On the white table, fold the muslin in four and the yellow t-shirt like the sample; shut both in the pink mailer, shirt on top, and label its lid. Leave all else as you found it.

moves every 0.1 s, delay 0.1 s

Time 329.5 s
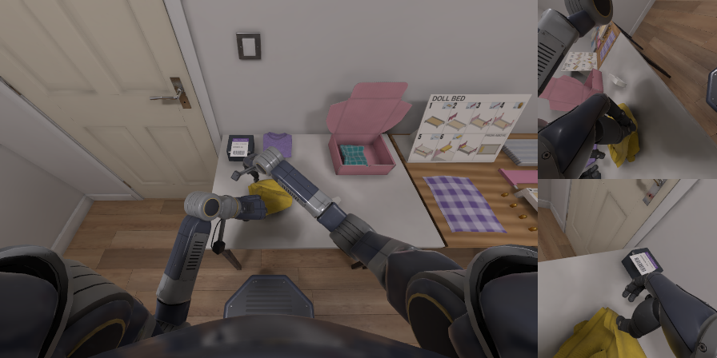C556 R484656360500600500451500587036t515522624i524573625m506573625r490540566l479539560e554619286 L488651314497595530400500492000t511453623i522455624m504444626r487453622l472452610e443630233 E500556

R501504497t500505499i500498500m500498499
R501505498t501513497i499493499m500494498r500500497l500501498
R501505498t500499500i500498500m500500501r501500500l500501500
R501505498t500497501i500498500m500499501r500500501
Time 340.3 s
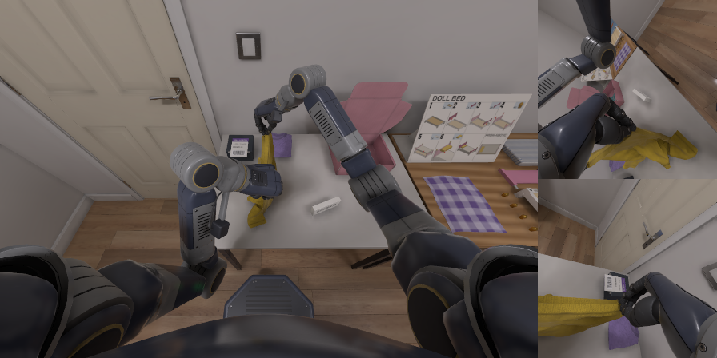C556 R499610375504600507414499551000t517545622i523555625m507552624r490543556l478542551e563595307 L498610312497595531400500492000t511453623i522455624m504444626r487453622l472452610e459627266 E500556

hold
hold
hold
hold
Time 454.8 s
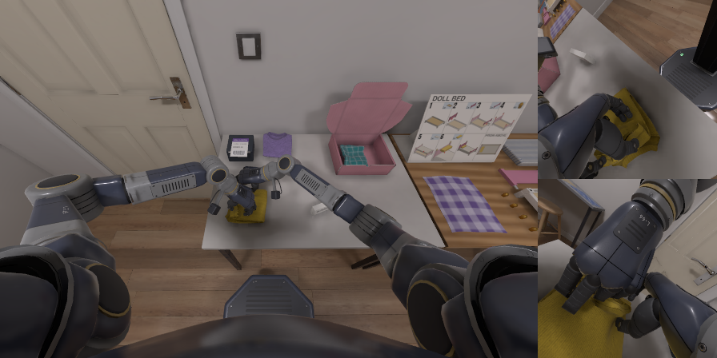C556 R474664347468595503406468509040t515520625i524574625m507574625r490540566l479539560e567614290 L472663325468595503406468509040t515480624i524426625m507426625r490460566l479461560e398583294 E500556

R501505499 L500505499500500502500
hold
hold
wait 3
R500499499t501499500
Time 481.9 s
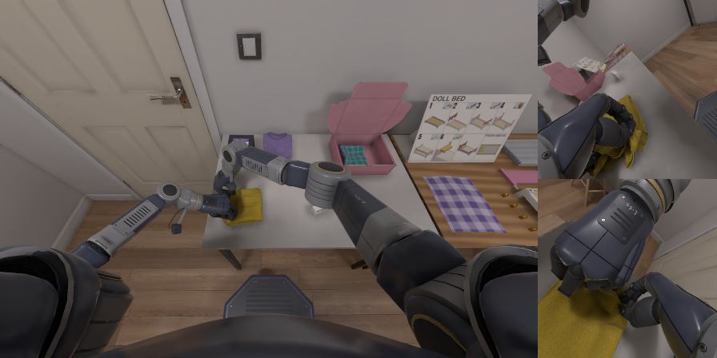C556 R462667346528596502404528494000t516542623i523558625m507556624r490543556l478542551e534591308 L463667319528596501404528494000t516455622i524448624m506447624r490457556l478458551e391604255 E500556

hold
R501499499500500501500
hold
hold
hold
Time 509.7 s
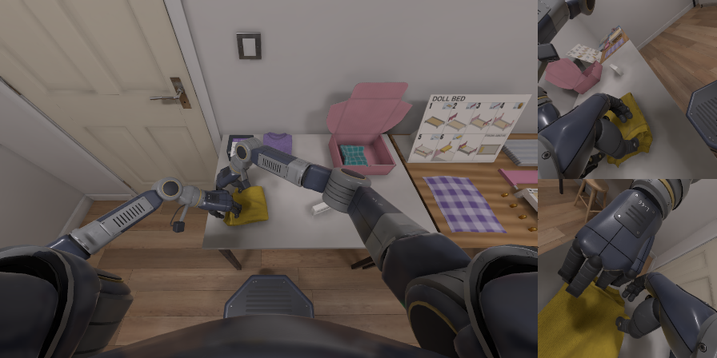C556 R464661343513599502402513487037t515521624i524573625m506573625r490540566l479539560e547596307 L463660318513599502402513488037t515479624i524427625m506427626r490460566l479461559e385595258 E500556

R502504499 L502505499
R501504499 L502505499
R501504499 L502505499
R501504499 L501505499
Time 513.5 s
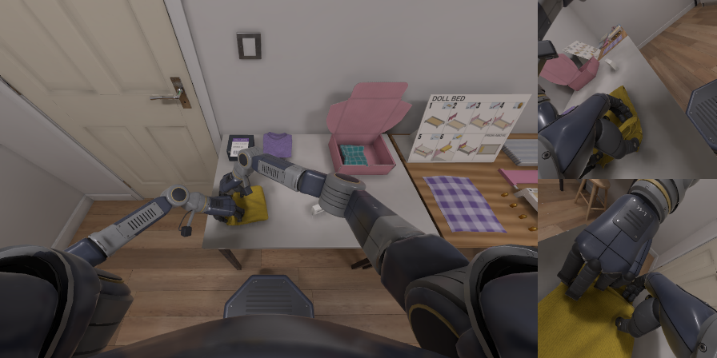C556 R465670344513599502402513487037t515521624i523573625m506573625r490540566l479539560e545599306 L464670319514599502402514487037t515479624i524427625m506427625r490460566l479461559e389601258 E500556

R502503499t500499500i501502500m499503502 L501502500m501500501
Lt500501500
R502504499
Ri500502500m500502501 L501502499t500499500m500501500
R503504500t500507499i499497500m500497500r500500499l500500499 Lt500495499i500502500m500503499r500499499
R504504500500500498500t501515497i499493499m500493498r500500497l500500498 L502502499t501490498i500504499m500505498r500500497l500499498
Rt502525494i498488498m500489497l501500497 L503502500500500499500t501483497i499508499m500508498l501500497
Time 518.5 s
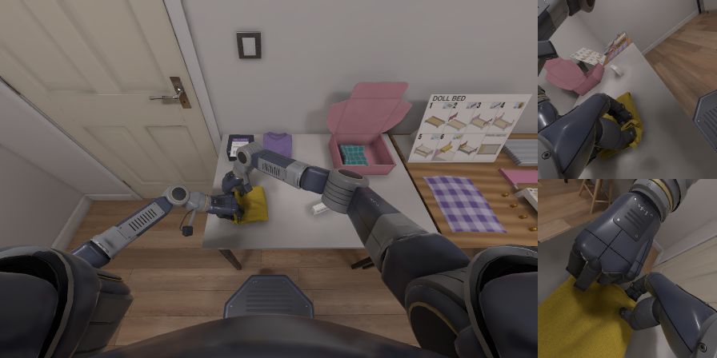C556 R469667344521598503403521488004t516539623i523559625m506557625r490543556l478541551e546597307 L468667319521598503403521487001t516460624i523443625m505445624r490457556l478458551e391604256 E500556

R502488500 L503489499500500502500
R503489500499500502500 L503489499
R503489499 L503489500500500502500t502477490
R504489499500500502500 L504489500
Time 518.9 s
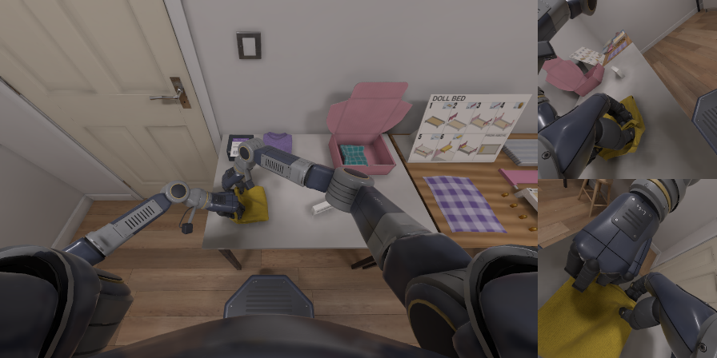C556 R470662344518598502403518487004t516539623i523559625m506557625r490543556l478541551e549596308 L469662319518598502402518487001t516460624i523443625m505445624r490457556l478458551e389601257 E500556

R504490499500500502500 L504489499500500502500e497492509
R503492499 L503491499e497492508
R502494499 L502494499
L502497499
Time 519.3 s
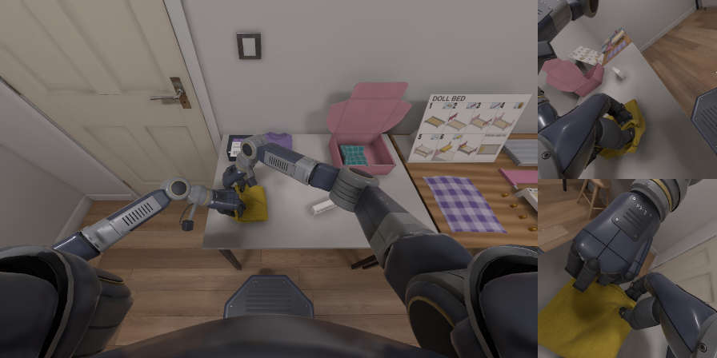C556 R471659344516599502402517487004t516539623i523559625m506557625r490543556l478541551e552596308 L470658319515599502402516487001t516460624i523443625m505445624r490457556l478458551e387598260 E500556

R501499499
hold
R501499499500500501500
hold
hold
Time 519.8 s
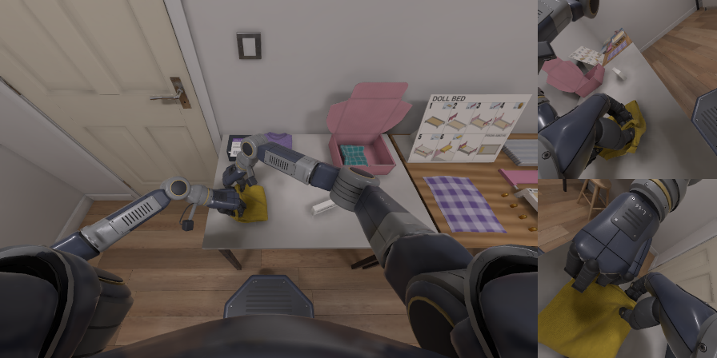C556 R471658344516599502402516487004t516539623i523559625m506557625r490543556l478541551e552596308 L470658319516599502402516487001t516460624i523443625m505445624r490457556l478458551e387598260 E500556

hold
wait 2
R502497499 L502497500500500501500
R503494499500500502500 L503495500499500502500
R504491500500500503500 L504491500499501503500
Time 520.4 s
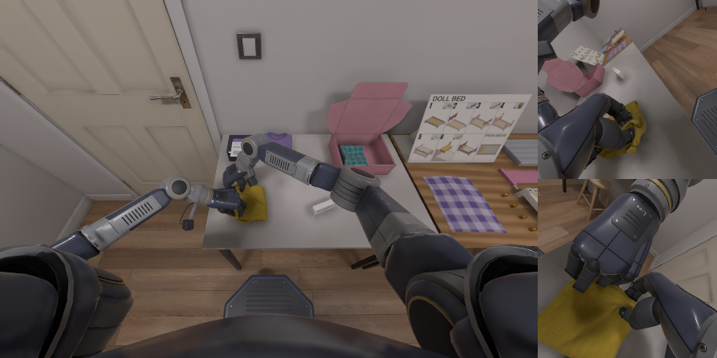C556 R471657344516599502402516487004t516539623i523559625m506557625r490543556l478541551e552596308 L471657319515599502402515487001t516460624i523443625m505445624r490457556l478458551e387597261 E500556

R505489500500501504500 L506489499500501504500
R506488499500501504500 L507488499500501504500
R507488499499501504500 L507488500500500504500
R507488500499500504500e511499500 L508488500500500504500
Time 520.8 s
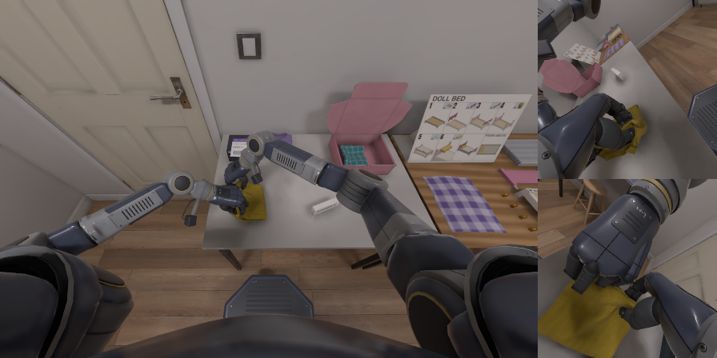C556 R473653344510600501401510488004t516539623i523559625m506557625r490543556l478541551e557597307 L472653319509600501401509488001t516460624i523443625m505445624r490457556l478458551e386594266 E500556

R507489500500500504500e511499500 L508489500500501504500
R507489500500501504500 L509490500499501503500
R508489500499501504500 L509490501499501503500
R509490500499501503500 L510490500500501503500
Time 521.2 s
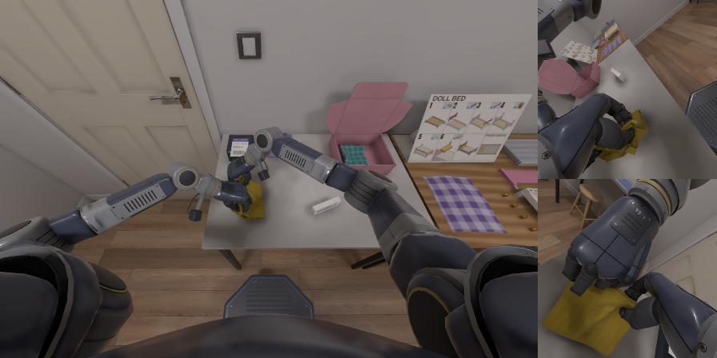C556 R475648345504600501401504489004t516539623i523559625m506557625r490543556l478541551e562597306 L476648320504600500401504489001t516460624i523443625m505445624r490457556l478458551e387590272 E500556

R510491500500501503500 L510491500500501503500
R508493500 L508493500e504492514
R506495500500500501500 L505495499500500502500e502493510
L503498499
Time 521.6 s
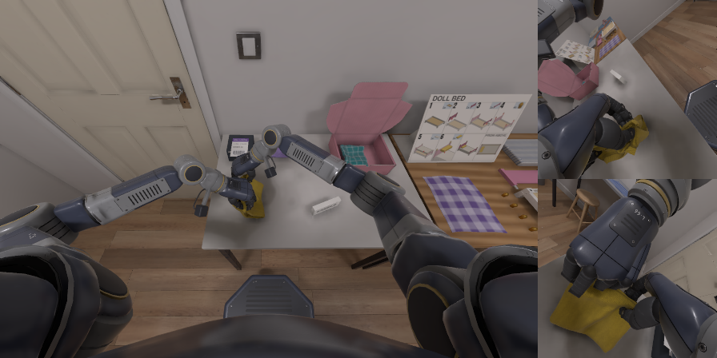C556 R478645345500600500400500490004t516540623i523559625m506557625r490543556l478541551e566598305 L479645320500600500400500490001t516461624i523443625m505445624r490457556l478458551e388587278 E500556

hold
hold
L500499499
hold
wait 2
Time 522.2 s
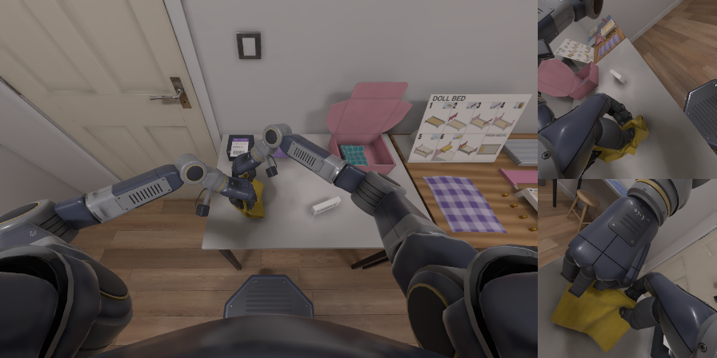C556 R479645345500600500401500490004t516540623i523559625m506557625r490543556l478541551e566598305 L479645320499600500400499490001t516461624i523443625m505445624r490457556l478458551e388586280 E500556

hold
R503498499 L502499499
R505497499500501501500 L504497499500501500500
R507495499500502501500 L507495499501502500500
R509493499501502500500 L509493499
R511491499501502500500 L511490499502502500500
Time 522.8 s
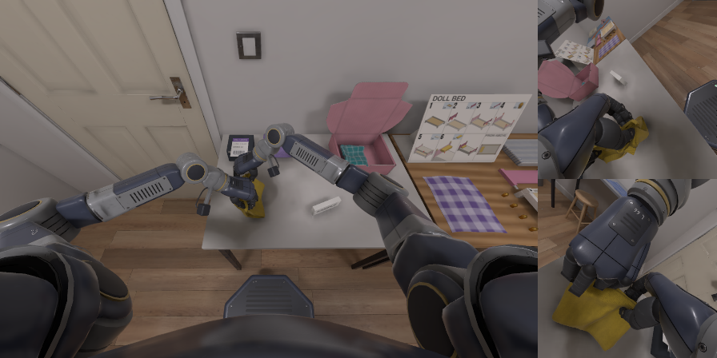C556 R480644345499600500400499491004t516540623i523559625m506557625r490543556l478541551e568598304 L481644320500600500400500492001t516461624i523443625m505445624r490457556l478458551e389586281 E500556

R512489499501502500500 L512489500502502500500
R512488500502502500500 L511488500502502500500
R511487500502503500500 L510487500502503499500
R510487500501503500500 L509487499502503499500
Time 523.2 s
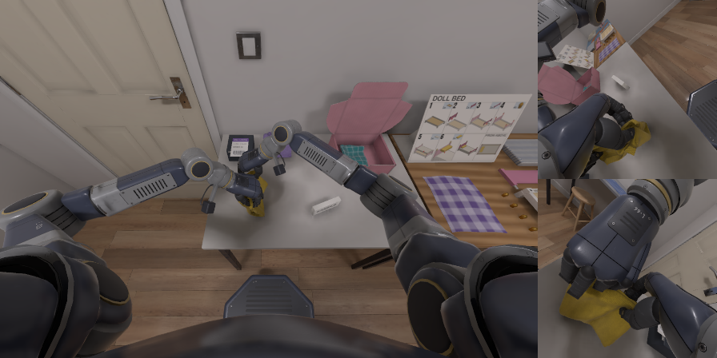C556 R485639345499600503400499494004t516540623i523559625m506557625r490543556l478541551e572598303 L485639321500600503400500494001t516461624i523443625m505445624r490457556l478458551e391585285 E500556

R509486500501502500500e509494501 L508486499501502500500
R508486500502502500500 L507486500501502501500
R507485500501502500500 L507485501502502500500e504490510
R507485500501502500500 L507485500502502500500
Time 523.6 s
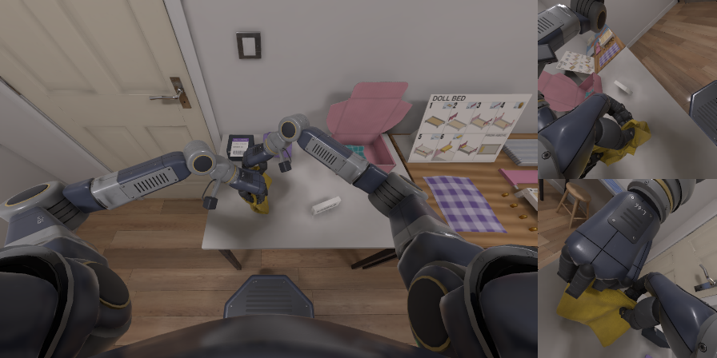C556 R489633346499600505400499498004t516540623i523559625m506557625r490543556l478541551e577596303 L488633321500600505400500498001t516461624i523443625m505445624r490457556l478458551e393582288 E500556

R506485500502502500500 L505484500502502500500
R505485501 L504485500
R505484501502501500500 L504485501502501500500
R504484501 L504485501
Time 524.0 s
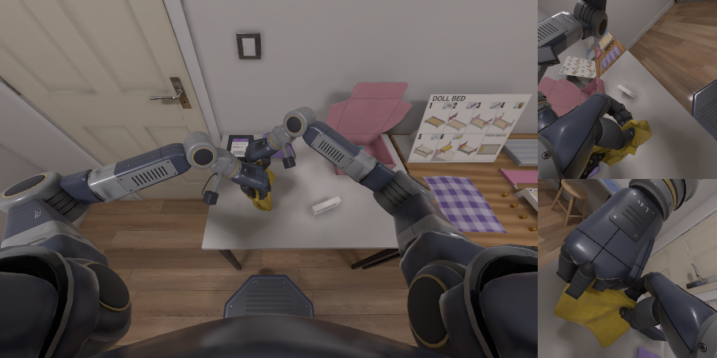C556 R491627347499600507400499501004t516540623i523559625m506557625r490543556l478541551e579595303 L491627322500600507400500501001t516461624i523443625m505445624r490457556l478458551e393579291 E500556

R504484501501500500500 L504484501502500500500
R503484501502500500500 L503484501
R503484501 L503484501502500500500
R502486501501500500500 L503486501e501490505
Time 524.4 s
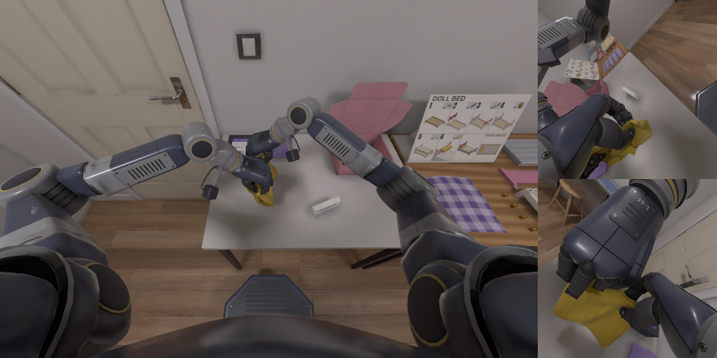C556 R493620348499600510400499501004t516540623i523559625m506557625r490543556l478541551e580592304 L492620323500600510400500501001t516460624i523443625m505445624r490457556l478458551e394576294 E500556

R501488501501500500500 L502488501501500500500
R501491500 L501492501
R501494499501500500500 L500495500501500500500
L500497499
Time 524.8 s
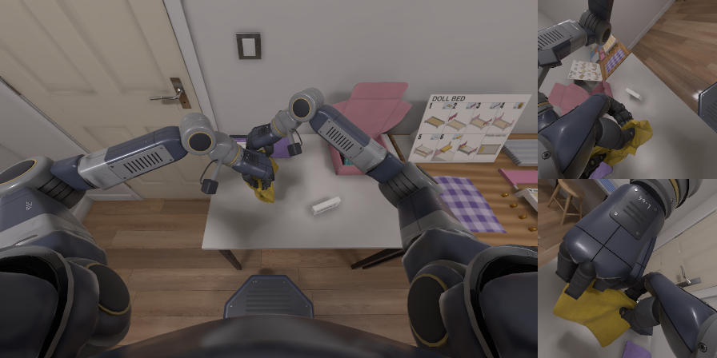C556 R493616349500599511400499501004t516540623i523559625m506557625r490543556l478541551e580590305 L493615324500599512400500501001t516460624i523443625m505445624r490457556l478458551e394573295 E500556

hold
R500499499
hold
hold
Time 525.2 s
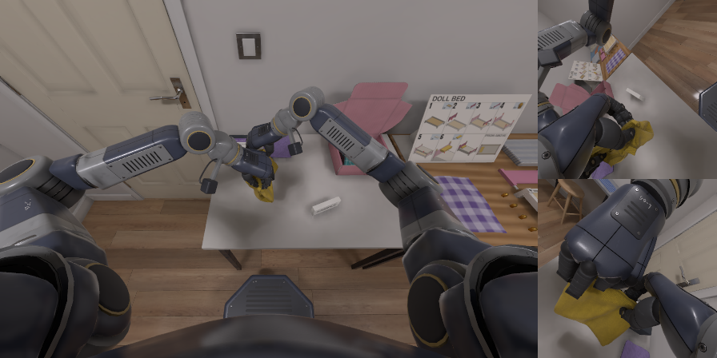C556 R493615349500599512400499501004t516540623i523559625m506557625r490543556l478541551e580589305 L493615324500599512400500501001t516460624i523443625m505445624r490457556l478458551e394572295 E500556

hold
hold
R500500499
hold
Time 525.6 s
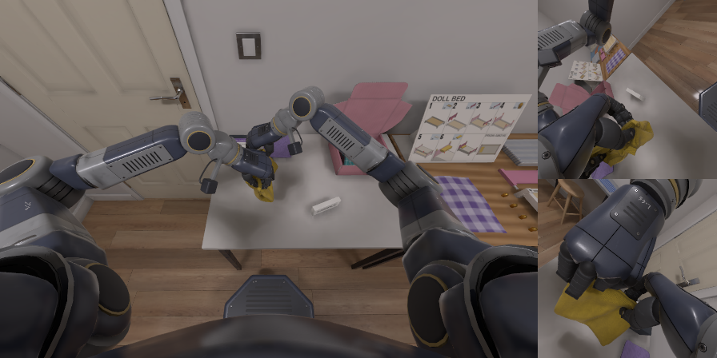C556 R493615349500599512400499501004t516540623i523559625m506557625r490543556l478541551e580589305 L493615324500599512400500501001t516460624i523443625m505445624r490457556l478458551e394572295 E500556

hold
hold
hold
B501498500
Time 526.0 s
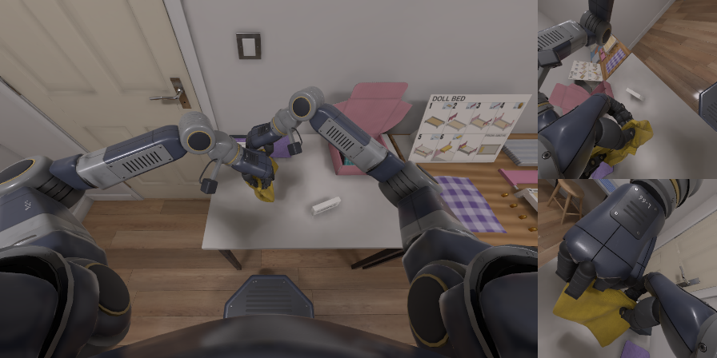C556 R493615349500599512400499501004t516540623i523559625m506557625r490543556l478541551e580589305 L493615324500599512400500501001t516460624i523443625m505445624r490457556l478458551e394572295 E500556

B502491500
B505482500
B508472500
B510463500
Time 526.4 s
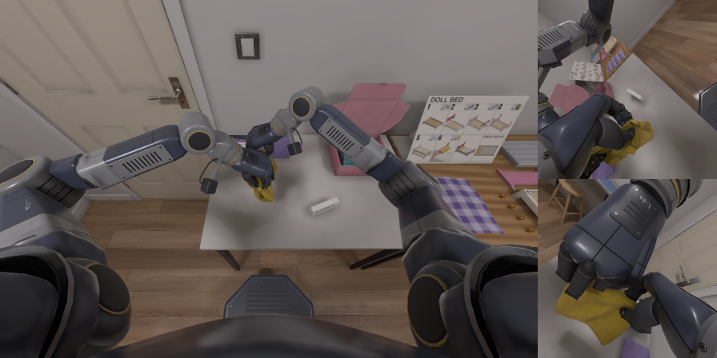C556 R494615349500599512400500501004t516540623i523559625m506557625r490543556l478541551e582590306 L493615324501599512400501501001t516460624i523443625m505445624r490457556l478458551e396573296 E500556

B512455500
B514448500
B516443500
B517439501
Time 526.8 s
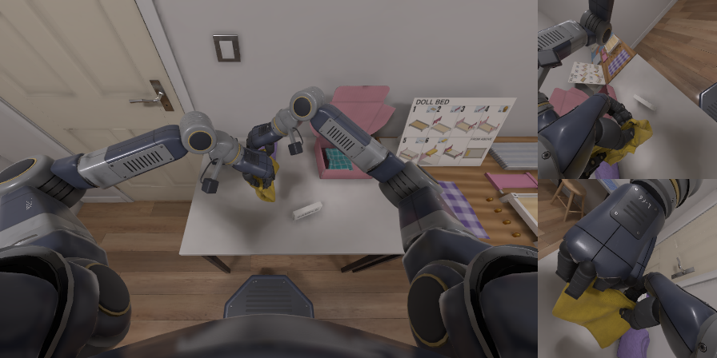C556 R494615349500599512400499502004t516540623i523559625m506557625r490543556l478541551e581590305 L493615324501599512400500501001t516460624i523443625m505445624r490457556l478458551e395572296 E500556

B518437501
B518435500
B518435500
B517436500
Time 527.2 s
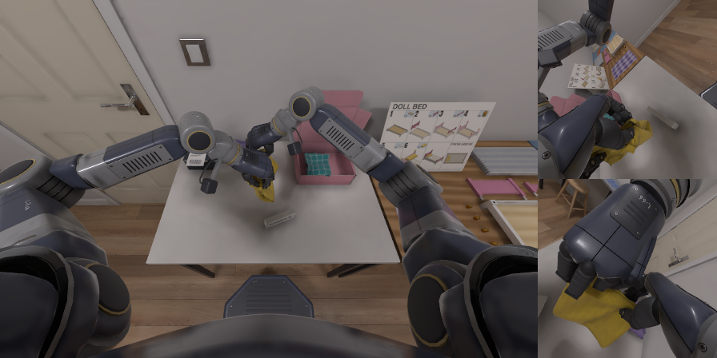C556 R493615349500599512400499501004t516540623i523559625m506557625r490543556l478541551e580589305 L493615324501599512400500501001t516460624i523443625m505445624r490457556l478458551e395572295 E500556

B516440500
B515445500
B514450500
B512457500
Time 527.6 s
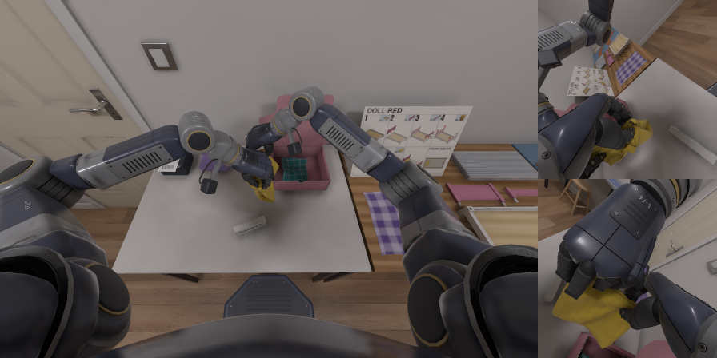C556 R493615349499599512400499501004t516540623i523559625m506557625r490543556l478541551e579589305 L492615324500599512400500501001t516460624i523443625m505445624r490457556l478458551e393572295 E500556

B510465500
B507474500
B504483500
hold
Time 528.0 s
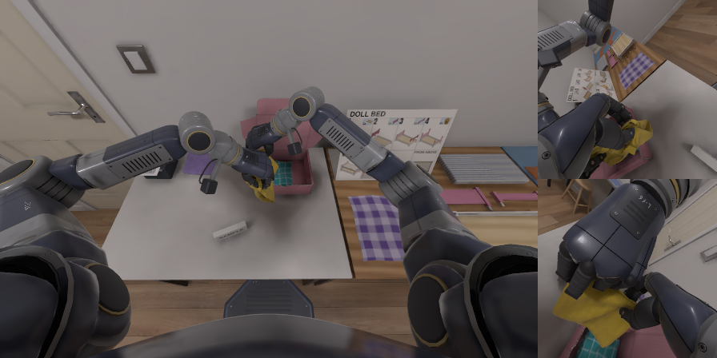C556 R493615348499599511400499501004t516540623i523559625m506557625r490543556l478541551e579589305 L492615324500599512400500501001t516460624i523443625m505445624r490457556l478458551e393572295 E500556

hold
hold
hold
hold
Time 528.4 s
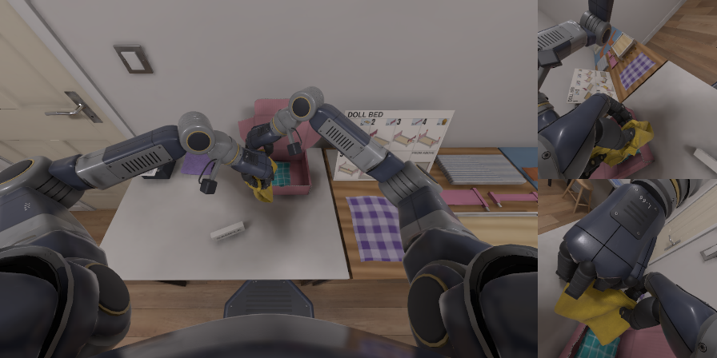C556 R493615349500599512400499501004t516540623i523559625m506557626r490543556l478541551e580589306 L493615324501599512400500501001t516460624i523443625m505445624r490457556l478458551e395572295 E500556

hold
hold
hold
hold
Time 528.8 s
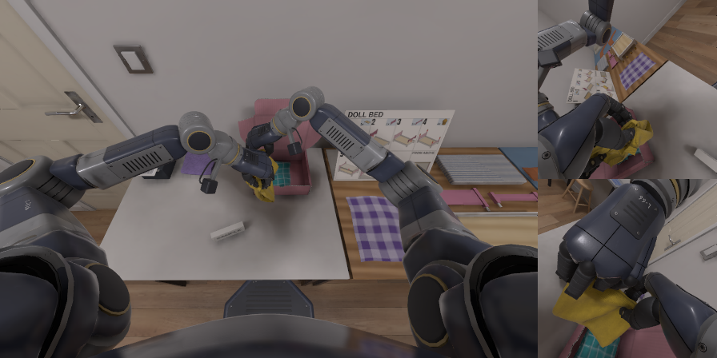C556 R493615349499599512400499501004t516540623i523559625m506557625r490543556l478541551e580589305 L493615324500599512400500501001t516460624i523443625m505445624r490457556l478458551e394572295 E500556

hold
hold
hold
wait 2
R501499501501500501500 L501499501
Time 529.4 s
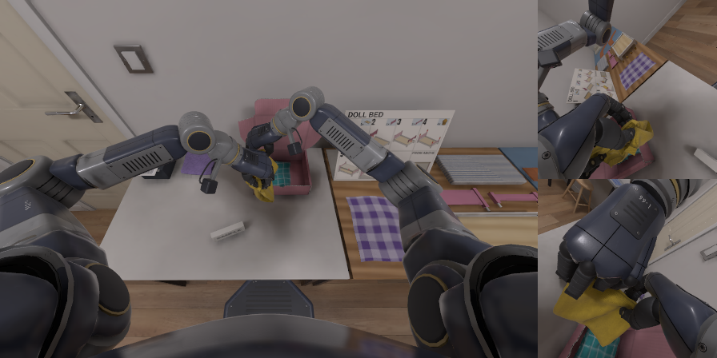C556 R493615349500599512400499501004t516540623i523559625m506557625r490543556l478541551e580590305 L493615324500599512400500501001t516460624i523443625m505445624r490457556l478458551e394572295 E500556

R501499504501500502500 L502499504501500502500
R503500508501500503500 L503500508502500503500
R504500512502500505500 L505500512502500504500
R504500515503501507500 L505499515503500505500
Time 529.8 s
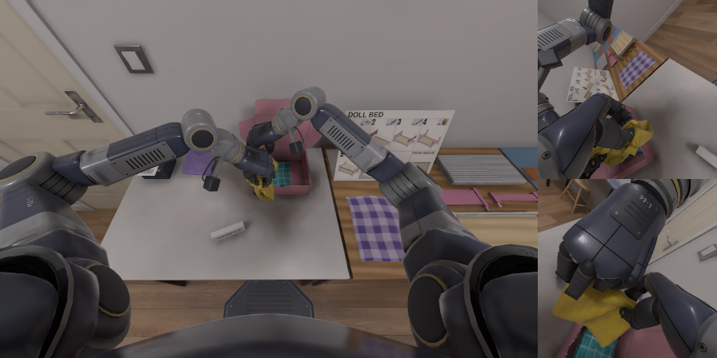C556 R494615351497599513400497501004t516540623i523559625m506557626r490543556l478541551e580590305 L493615326498599513400498501001t516461624i523443625m505445624r490457556l478458551e396571297 E500556

R504501516504501507500 L506499516503500506500
R505501516504500507500 L506500516503500506500
R505501516503500507500 L505500517504500506500
R504501516503500507500 L505499516504500506500e515487513
